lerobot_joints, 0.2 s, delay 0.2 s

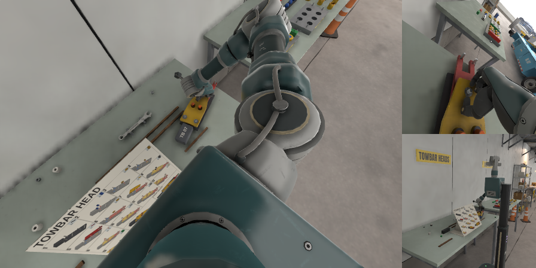R joints 73 63 -125 98 -136 73 -26, 403 -427 44, 4 0 -100, -4 -100 0, 18, tips 17 24 107, 17 69 108, 6 44 73, -10 40 65, -22 40 57. Torso joints 887. Base. Head -49 69. Camera 89 -48 732, 23 -27 -93, -76 -65 0
{"j1.pos": 73.5, "j2.pos": 62.8, "j3.pos": -124.5, "j4.pos": 97.8, "j5.pos": -136.1, "j6.pos": 73.4, "j7.pos": -26.5, "grip.pos": 18, "thumb_x.pos": 16.7, "thumb_y.pos": 23.9, "thumb_z.pos": 106.9, "index_x.pos": 17.0, "index_y.pos": 69.0, "index_z.pos": 108.0, "middle_x.pos": 6.4, "middle_y.pos": 43.9, "middle_z.pos": 73.3, "ring_x.pos": -10.2, "ring_y.pos": 40.3, "ring_z.pos": 64.8, "little_x.pos": -21.8, "little_y.pos": 39.5, "little_z.pos": 57.0, "t1.pos": 886.8, "forward.pos": 0.0, "left.pos": 0.0, "turn_left.pos": 0.0, "pan.pos": -49.2, "tilt.pos": 68.8}

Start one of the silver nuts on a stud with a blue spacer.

{"j1.pos": 78.4, "j2.pos": 68.3, "j3.pos": -123.4, "j4.pos": 104.3, "j5.pos": -135.5, "j6.pos": 78.0, "j7.pos": -30.1, "grip.pos": 19, "thumb_x.pos": 16.7, "thumb_y.pos": 23.8, "thumb_z.pos": 106.9, "index_x.pos": 17.0, "index_y.pos": 69.2, "index_z.pos": 108.0, "middle_x.pos": 6.3, "middle_y.pos": 43.9, "middle_z.pos": 74.6, "ring_x.pos": -10.3, "ring_y.pos": 40.2, "ring_z.pos": 65.5, "little_x.pos": -20.8, "little_y.pos": 39.5, "little_z.pos": 59.4, "t1.pos": 886.8, "forward.pos": 0.0, "left.pos": 0.2, "turn_left.pos": 0.0, "pan.pos": -49.2, "tilt.pos": 68.8}
